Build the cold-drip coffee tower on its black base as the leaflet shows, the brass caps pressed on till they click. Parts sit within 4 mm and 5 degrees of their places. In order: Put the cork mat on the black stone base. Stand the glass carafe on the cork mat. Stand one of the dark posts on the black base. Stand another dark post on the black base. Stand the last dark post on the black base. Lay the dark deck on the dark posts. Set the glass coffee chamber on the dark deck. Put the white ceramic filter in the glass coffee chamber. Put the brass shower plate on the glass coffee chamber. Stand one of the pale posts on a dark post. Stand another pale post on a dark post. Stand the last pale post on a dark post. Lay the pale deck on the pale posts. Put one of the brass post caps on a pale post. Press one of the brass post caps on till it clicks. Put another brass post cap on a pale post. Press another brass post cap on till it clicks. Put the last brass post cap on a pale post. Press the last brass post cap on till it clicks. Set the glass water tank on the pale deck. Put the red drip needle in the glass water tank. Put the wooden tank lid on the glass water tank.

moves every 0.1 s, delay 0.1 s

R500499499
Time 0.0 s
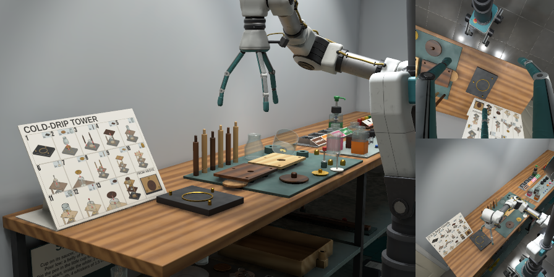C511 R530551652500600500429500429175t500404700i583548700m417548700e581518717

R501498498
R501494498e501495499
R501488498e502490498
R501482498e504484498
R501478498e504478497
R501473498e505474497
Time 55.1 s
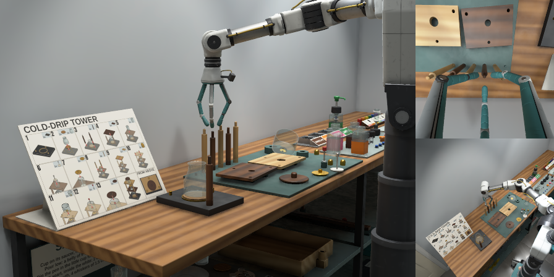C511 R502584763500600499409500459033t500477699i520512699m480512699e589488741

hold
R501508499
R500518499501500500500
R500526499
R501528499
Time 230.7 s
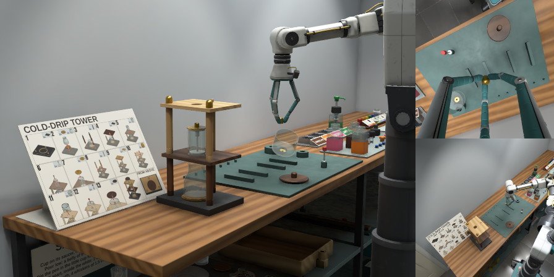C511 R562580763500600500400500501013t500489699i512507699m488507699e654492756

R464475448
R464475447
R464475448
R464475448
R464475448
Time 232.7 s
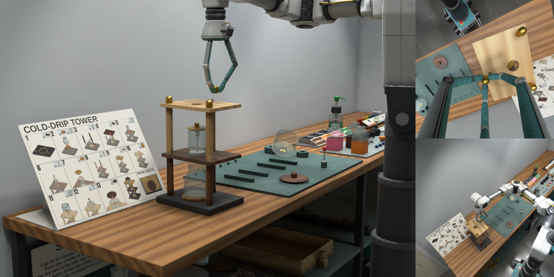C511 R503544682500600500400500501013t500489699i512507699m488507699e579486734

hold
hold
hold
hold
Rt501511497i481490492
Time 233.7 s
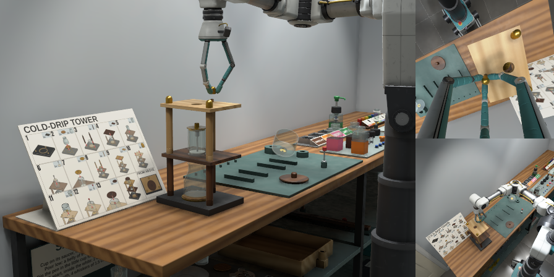C511 R502544680500600500400500501013t500489699i512507699m488507699e576485732

R500505498
R500511498
R500515498
R500513498501500500500
R501508498
R501503498
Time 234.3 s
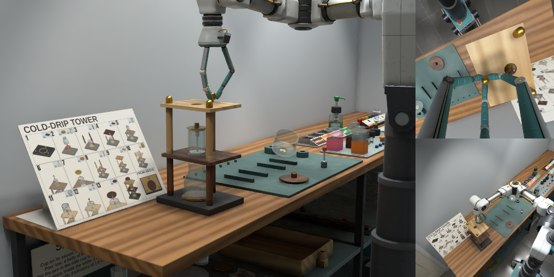C511 R501549680500600500400500501013t500489699i512507699m488507699e576488732

hold
hold
hold
Rt501509497i486492494m512495496
Rt500503499i495497498m504498499
Rt500499500i501500500m499500500
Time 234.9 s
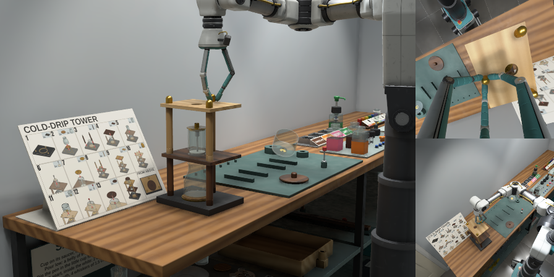C511 R502550680500600500400500501013t500489699i512508699m488507699e576488732

Ri501501500m499500500
Rt500498500i501501500m499501500
Rt500498500i502501500m498501500
Rt500497500i502501500m497502500
Rt500496500m498501500
Rt500496500
Rm501500500
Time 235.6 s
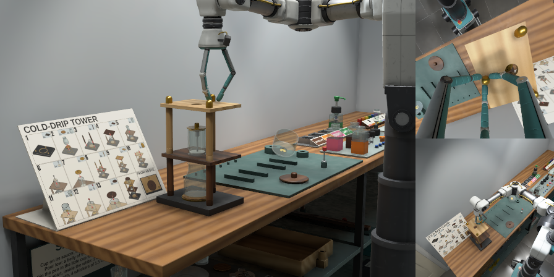C511 R502550680500600500400500501023t500484699i516510699m483510699e577488732

R500498498
R500492498
R500485498m500500501
R500481498m499500500
R500482498
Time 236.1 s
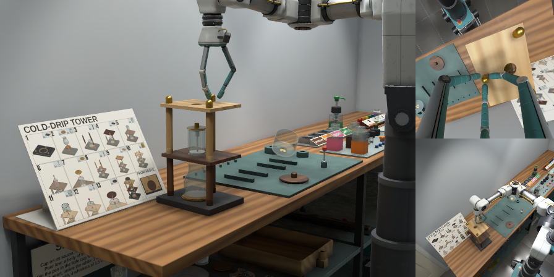C511 R501547680500600500400500501025t500481699i516510699m484510700e576487731

R500488498
hold
R500498499
hold
hold
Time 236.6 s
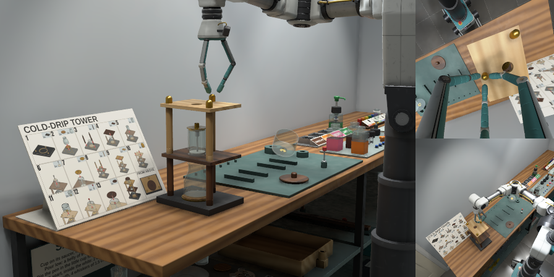C511 R501544680500600500400500501025t500481699i516510699m483510699e576485731

Rt500502500i498498500m502499500
Rt500505500i497497500m504498500
Ri497498500
Rt500505500i496498500m503498500
Rt500505500i496498500m503498500
Rt500505500i496498500m503498500
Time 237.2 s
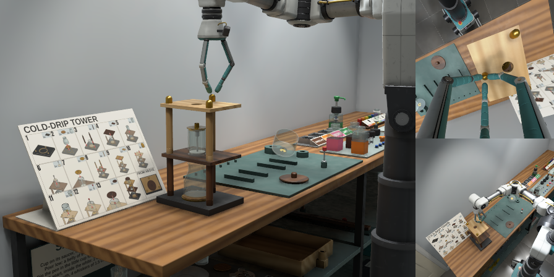C511 R501544680500600500400500501014t500488699i512507699m488507699e576485731

Rt500505500i496498500m503498500
Rt500505500i496498500m503498500
Rt500505500i496498500m503498500
Rt500504500i496498500m504498500
R501500498i496497500m504498500
R501505498i496497500m504498500
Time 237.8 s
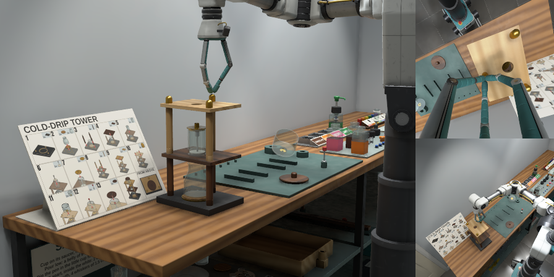C511 R501544680500600500400500501001t500496700i506504700m493504699e576485731

R501512498m504497500
R500517499t500506498i494496497m505497498
R501520499i493496497m506497497
R501520499t500511496i488492495m512493495
Rt500516494i482488492m518489492
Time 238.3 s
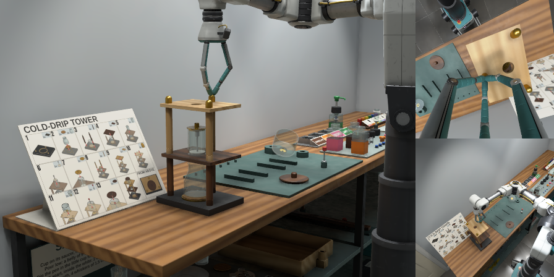C511 R501545680499600501400499501000t500496700i505504699m494504699e576486731

Ri481488492
hold
hold
R501506499t500514494i482488492
R501493500t500498499i497497498m503497498e500493501
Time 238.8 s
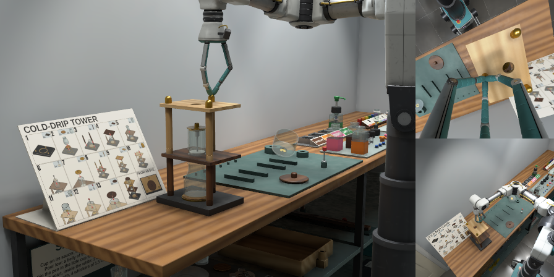C511 R501546680498600501400498501000t500496699i505505699m494505699e576487731

R502484501t500468503i527514503m474515503e502488503
R505478505t500447501i546525501m454526501
R513482514502500501500t500454500i545526500m456525500
R520492526503500501500t500473498
R525501539505500502500i509505499
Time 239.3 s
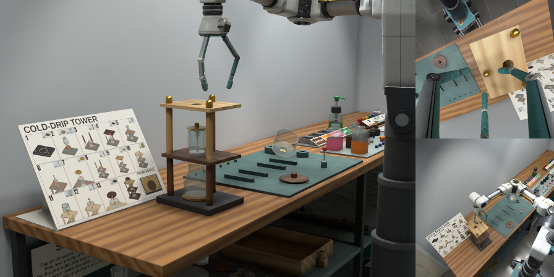C511 R502540682500600501400500501092t500447700i545526701m454526700e577483733

R529505547505500502500
R532511551506500502500m499501500
R533516551506501502500
R532521550506500502500e548508525
R531523549506500501500e547506522
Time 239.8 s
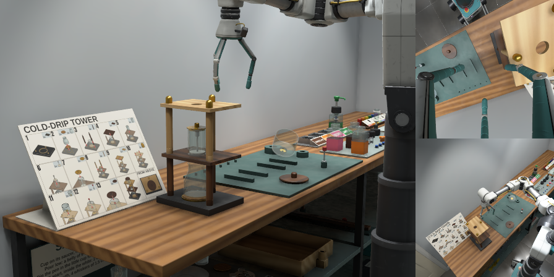C511 R515544704496600509400496501112t500438700i554531700m446531699e595485745

R531525549506500501500
R531525549506500502500
R531525549506500502500
R531525549506500502500
R531525549506500502500
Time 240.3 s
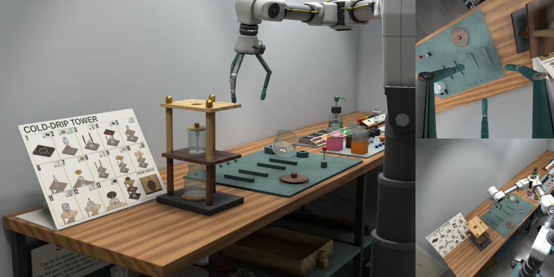C511 R528555728493598517400493500112t500438700i554531700m446531699e616489753

R531525549506500502500
R531525549506500502500e546503505
R531525549505500502500e544501503
R530525549506500502500e545498502
R531525549506500502500e542499500
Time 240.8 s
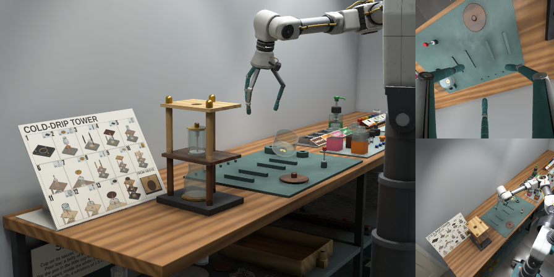C511 R542567751491596525400490500112t500438700i554531700m446531699e637491757

R531525549506500502500
R531525549506500502500
R531525549506500502500
R531525549506500502500
R531524549506500503500
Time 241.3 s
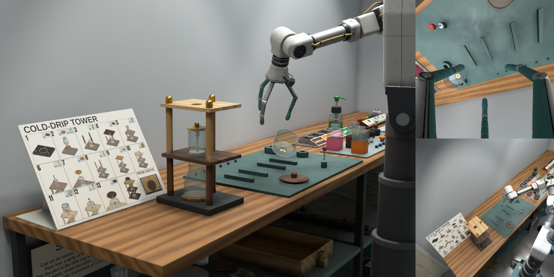C511 R555579775488593533401488499112t500438700i554531700m446531699e653491756

R531525549506500503500
R531525549506500502500
R531525549506500502500
R529524547505500502500
R528522544505500502500
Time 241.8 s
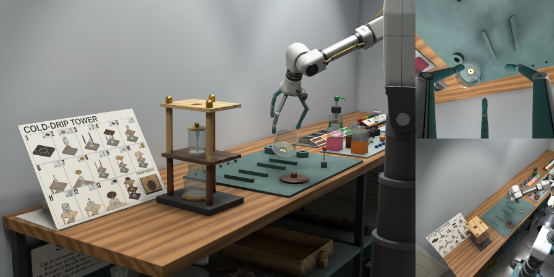C511 R569591798485590541401485498112t500438700i554531700m446531699e664491754

R522519534504500502500
R516515523504500501500
R509509512502500501500
hold
hold
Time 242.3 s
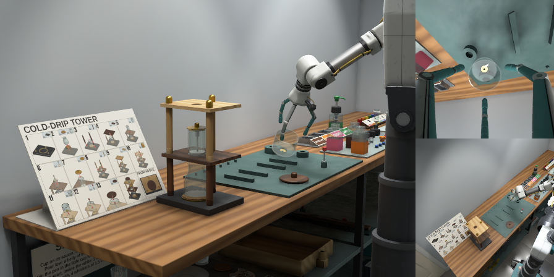C511 R578599813483587546402483497112t500437700i554531700m446531699e667492753

hold
R497507501501500499500
R494515505502501497500
R493521508e478513503
R494519509e482510502
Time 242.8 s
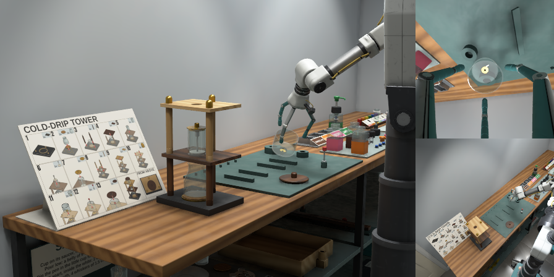C511 R577603815485587547401484497112t500437700i554531700m446531699e664494754

R497511506501500500500
hold
hold
hold
hold
hold
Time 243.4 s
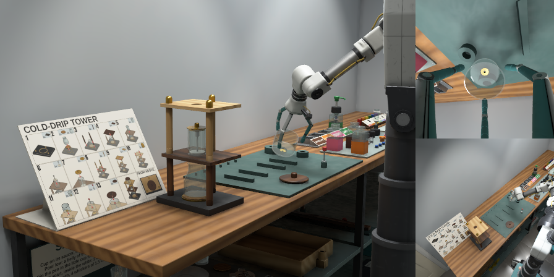C511 R576608817485587548401485497112t500437700i554531700m446531699e660496754

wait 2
Rt500505500i496498500m505497500
hold
Rt500505500i496498500m505497500
Rt500505500i496498500m505497500
Rt500505500i496498500m505497500
Rt500505500i496498500m505497500
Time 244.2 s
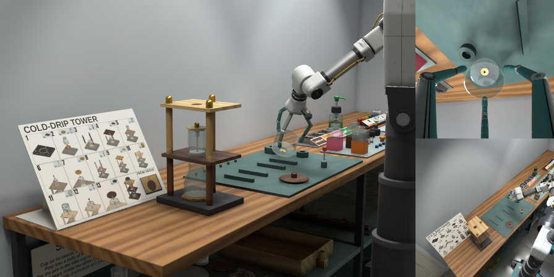C511 R576607817485586548401485497099t500444700i550529700m452528699e660496754

Rt500505500i496498500m501500500
Rt500505500i496498500
Rt500501500i499499500m502498500
Rt500508499i489493499m512492499
Rt500516498i479487497m522486497
Rt500521497i473484496m527484496
R500492498
R500482498
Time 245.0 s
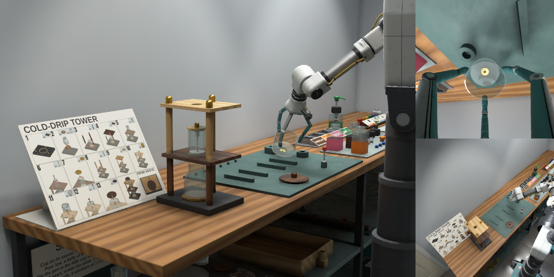C511 R576608817485586548401485497089t500450699i545526699m456526699e660496754

R500473499
R501471498
R501476498
hold
R500493498
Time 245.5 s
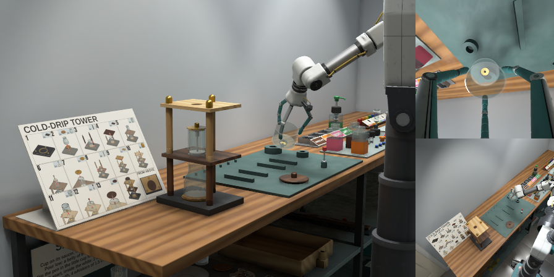C511 R576599817485586548401485497089t500450699i545526699m456526699e663493754

hold
hold
hold
R494491487499500500500
R487484475498500499500
R478475461497500499500
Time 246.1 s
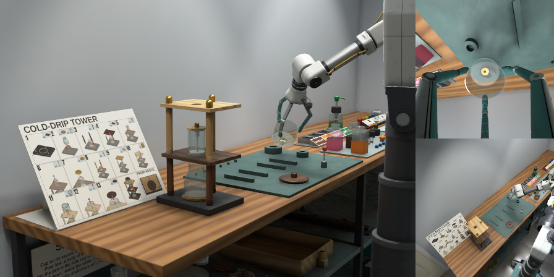C511 R575597817485587548401485497089t500450699i545526699m456526699e663492754

R473471453496500499500
R470468448495499499500
R470468446495499498500
R470467446495499498500e481496504
R470467447495500498500
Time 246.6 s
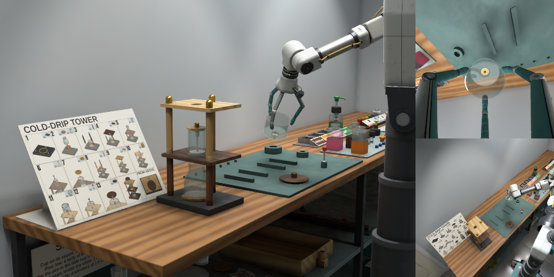C511 R564586797487590542401486497089t500450699i545526699m456526699e660491755

R470467447495500498500i473485496
R470468447495500498500
R470468446495499499500
R470467447495499499500
R471467447495499498500
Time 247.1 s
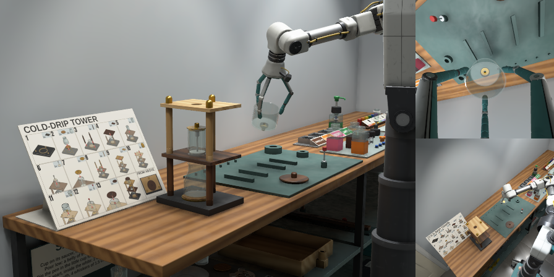C511 R550572773489593535401489498089t500451699i545527699m456526699e648491756

R471468447494500498500e462494500
R470468447494500498500e462493499
R470468446495500499500e459492497
R470468446495499499500e458493495
R470468446495499498500e456491493
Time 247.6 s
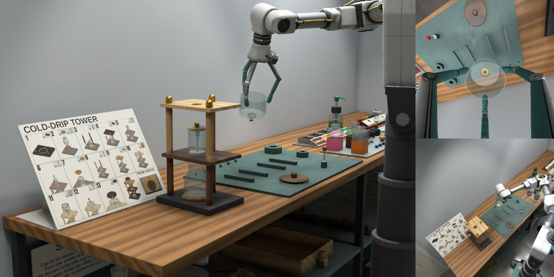C511 R536559749491596527400491498089t500451699i545527699m456526699e630489756

R470467447495500498500
R471468447495500498500
R471468447495500499500
R471468447495499499500
R471468447495499499500
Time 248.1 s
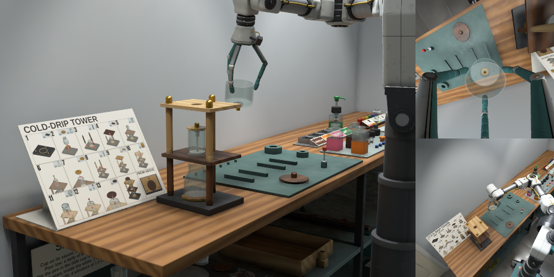C511 R523545725493598519400494498089t500451699i545527699m456526699e609485751

R470468446494499499500e457477480
R470468446494500499500
R470467447495500499500e461470475
R472469448495499499500e464474474
R473470451495499499500e468469473
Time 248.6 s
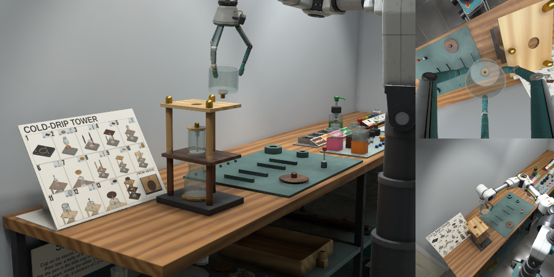C511 R509532701495599511400496498089t500451699i545527699m456526699e588475741

R478477459496500499500t500519498i473485496m527485496e474475476
R483484467497500500500e481483481
R485492471497500500500
R485497471497499500500
R482502468497500499500
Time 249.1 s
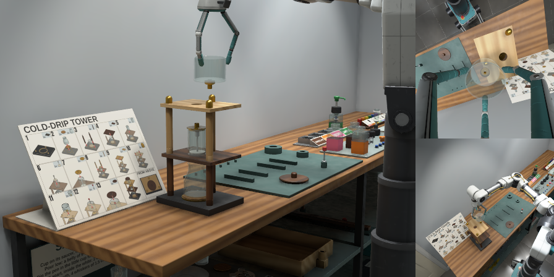C511 R499523683497600505400497497089t500451699i545527699m456526699e576466730

R481508465497500499500
R482512465497500499500
R484514470497499500500
R491510481
R496504491
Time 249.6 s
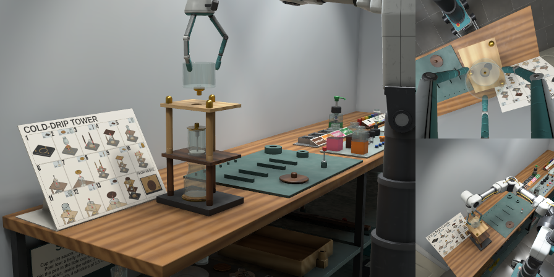C511 R491527669499600500400499497089t500451699i545527699m456526699e567468721

hold
hold
hold
hold
R502499498
hold
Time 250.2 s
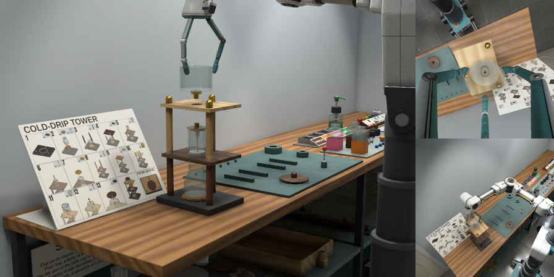C511 R490529667498600499400498497089t500451699i545527699m456526699e566469720

hold
hold
R500506498500501500500
R500513499
R500517499
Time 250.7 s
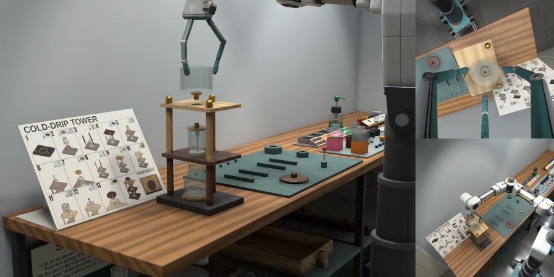C511 R490530667498600499400498497089t500451699i545527699m456526699e566470720

R501516499
R501515498e500505501
R501515498
R501510498
hold
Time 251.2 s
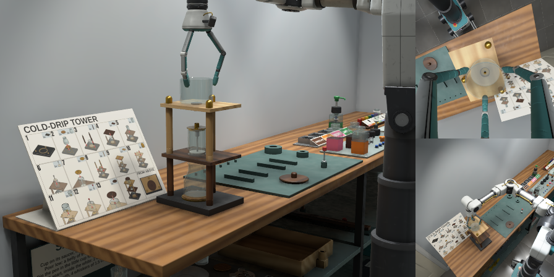C511 R490538667499600499400498497089t500451699i545527699m456526699e566473720

hold
Rt500516499i476488497m523487497
Rt500507499i490495499m510495499
Rt500499500i501500500m499500500
Rt500499500i501500500m499500500
Rt500498500i501501500m499501500
Rt500498500i501501500m499501500
Rt500495500i504502500m497502500
Rt500490500i508504500m492504500
hold
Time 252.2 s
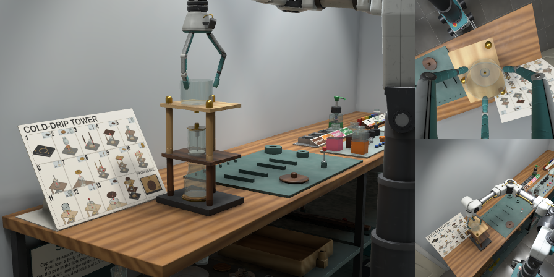C511 R490539667498600499400498497097t500446699i548529699m453528699e566474720

Ri503501500
Rm499500500
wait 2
R500494499
R500487499
R501482498
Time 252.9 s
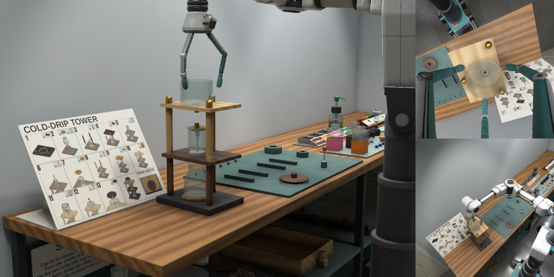C511 R490538667498600499400498497112t500438699i554531699m446531699e566474720

R501482498
R501487498
hold
hold
hold
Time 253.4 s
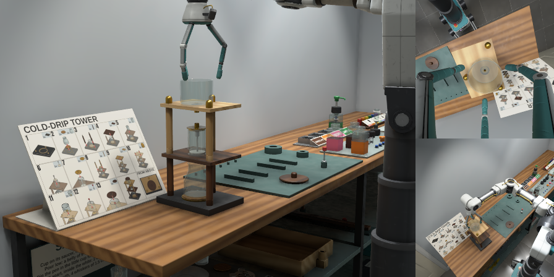C511 R490532667498600499400498497112t500438699i554531699m446531699e566471720

R505493502t500503500i499499500m502498500
R511489507t500509500i494496500m507496500
R522489517t500513500i490494500m511493500
R532495527500500499500t500513500i489494500m511494500
R541498535t500513500i489494500m511494500
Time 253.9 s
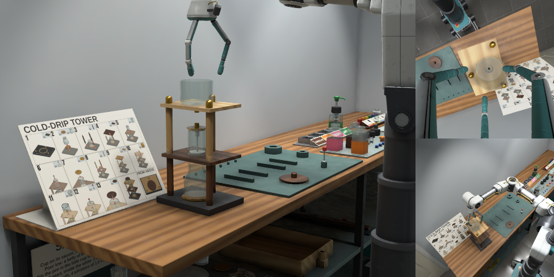C511 R494529671498600499400498497091t500449699i547527699m455526699e569470723

R544500538t500512500i490494500m511494500e542502539
R539501533t500512500i490494500m510494500
R531503525t500511500i490494500m510494500
R524507519t500511500i490494500m510494500
R522511517t500511500i490494500m510494500
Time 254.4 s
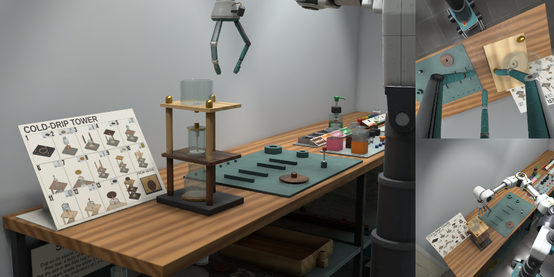C511 R511530686498600499400498497053t500469699i531517700m471517699e585471739

R527518522t500504500i490494500m509495500
R535524529t500504500i495498500m504498500
R541528535t500499500i499500500m499500500
R543530537t500506499i494497498m505497498
R544531537t500501500i498499500m501499500e555512521
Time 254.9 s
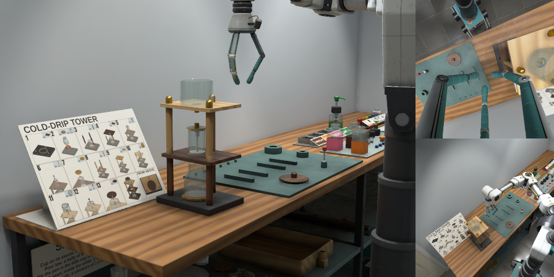C511 R525540699499600499400499497034t500477699i521512699m480512699e600476748

R544530537501500499500t500505499i493496498m507496498
R543530537t500498501i501501501m499501501
R544530536i502501501
R543531537t500498501
R544530537
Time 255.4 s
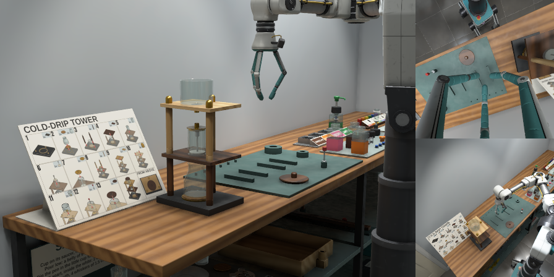C511 R545555717499600499400499497029t500479699i518511699m482510699e625482756

R543530537
R544530537
R544530537
R544530537
R543530537
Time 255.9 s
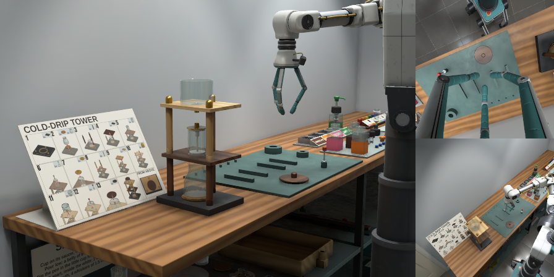C511 R565569734500600499400500497029t500479699i519511700m482511699e651486757

R543530537
R543531537
R544531538
R544530537
R544530538
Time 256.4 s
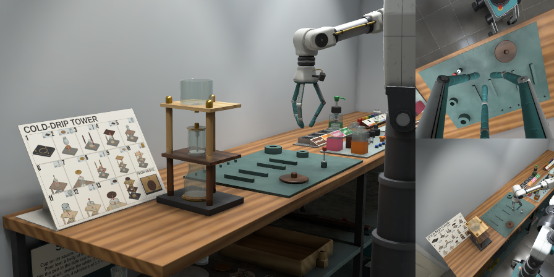C511 R584583752500600499400500497029t500479699i519511700m482511699e671485753

R543529537
R541528535
R535524530
R528518523
R517510513
